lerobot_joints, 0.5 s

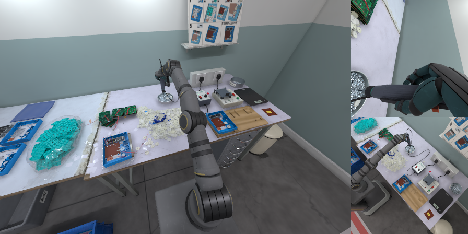R joints 8 57 24 22 -4 48 -64, 750 3 191, 52 -30 -80, 64 76 13, 30, tips 13 15 105, 20 58 106, 4 58 105. Torso joints 339. Base. Head -17 45. Camera 18 135 573, 67 -21 -71, -29 -96 0
{"j1.pos": 8.4, "j2.pos": 56.7, "j3.pos": 23.8, "j4.pos": 22.5, "j5.pos": -3.9, "j6.pos": 48.4, "j7.pos": -64.4, "grip.pos": 37, "thumb_x.pos": 12.5, "thumb_y.pos": 15.2, "thumb_z.pos": 104.7, "index_x.pos": 20.4, "index_y.pos": 58.0, "index_z.pos": 105.5, "middle_x.pos": 4.4, "middle_y.pos": 57.9, "middle_z.pos": 105.3, "t1.pos": 338.5, "forward.pos": 0.0, "left.pos": 0.0, "turn_left.pos": 0.0, "pan.pos": -17.1, "tilt.pos": 45.1}

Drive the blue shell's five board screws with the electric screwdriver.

{"j1.pos": 4.6, "j2.pos": 63.9, "j3.pos": 19.3, "j4.pos": 7.2, "j5.pos": -0.9, "j6.pos": 55.7, "j7.pos": -65.1, "grip.pos": 19, "thumb_x.pos": 12.6, "thumb_y.pos": 36.3, "thumb_z.pos": 99.7, "index_x.pos": 19.4, "index_y.pos": 48.1, "index_z.pos": 102.5, "middle_x.pos": 4.5, "middle_y.pos": 46.9, "middle_z.pos": 101.3, "t1.pos": 338.3, "forward.pos": 0.0, "left.pos": 0.0, "turn_left.pos": 0.0, "pan.pos": -17.1, "tilt.pos": 45.1}
